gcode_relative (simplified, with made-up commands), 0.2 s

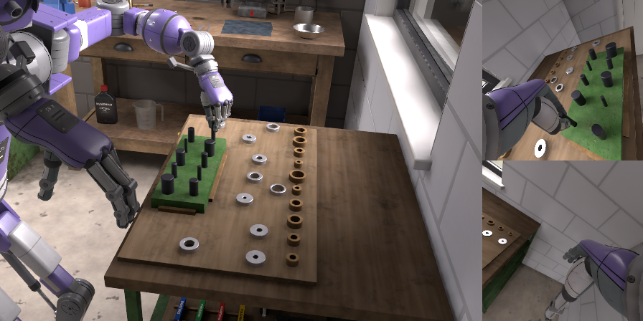R 457 -337 325, 0 0 -100, 100 0 0, 96, tips 15 -12 123, 21 106 124, 4 106 125, -13 107 122. L 434 348 95, 0 0 -100, -77 64 0, 0, tips 15 -35 124, 16 -56 125, 6 -44 63, -10 -42 56. Base. Camera 742 -783 690, -17 84 -51, 97 22 4

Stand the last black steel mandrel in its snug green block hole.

T2 G91 G1 X0.0 Y0.3 Z-7.7 A0.0 B0.0 C0.0 S0.0
